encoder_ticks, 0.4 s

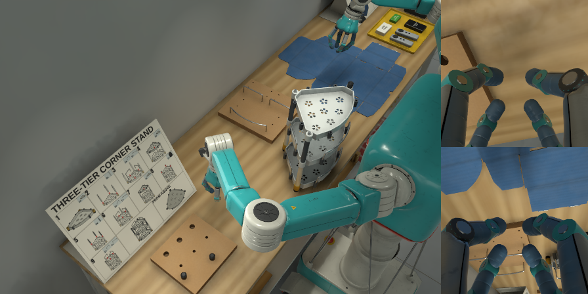R joints 74 82 -62 98 111 -81 -91, 476 -351 196, 7 30 -95, -56 80 21, 26, tips 0 -20 123, 19 0 123, 0 20 123, -19 0 123. L joints 76 83 -76 103 -83 81 -25, 448 405 118, -1 1 -100, 49 -87 -1, 32, tips 0 23 123, 23 0 123, 0 -22 123, -22 0 123. Torso joints 402. Camera -36 997 1268, 40 -49 -77, -78 -63 0
2892,2982,1343,3158,3312,1129,1010,26,0,-20,123,19,0,123,0,20,123,-19,0,123,2909,2990,1184,3221,1102,2968,1769,32,0,23,123,23,0,123,0,-22,123,-22,0,123,402

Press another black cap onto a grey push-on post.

2892,2979,1343,3156,3311,1129,1011,26,0,-20,123,19,0,123,0,20,123,-19,0,123,2909,2991,1185,3221,1102,2969,1768,32,0,23,123,24,0,123,0,-23,122,-23,0,122,402
